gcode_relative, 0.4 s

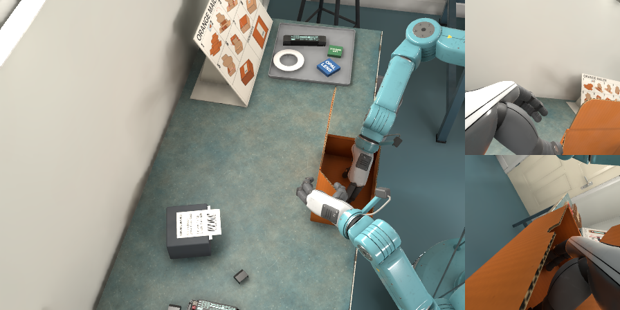R 525 27 816, 35 3 -94, 0 100 4, 78, tips 11 -1 124, 20 92 125, 4 91 125. L 584 186 1058, 9 -85 -52, -100 -7 -6, 46, tips 15 -16 124, 21 -77 125, 4 -77 125. Base. Camera 577 889 2114, 18 -57 -80, -97 -23 -5

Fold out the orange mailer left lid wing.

T1 G91 G1 X0.0 Y0.0 Z0.0 A0.0 B0.0 C0.0 S74.2
T1 M100 (index) 0.0 0.2 -0.1
T2 G91 G1 X0.0 Y-43.3 Z54.8 A11.5 B-0.2 C-3.1 S37.3
T2 M100 (thumb) 0.1 -5.0 0.0
T2 M100 (index) 0.0 3.1 -0.5
T2 M100 (middle) 0.0 2.9 -0.5
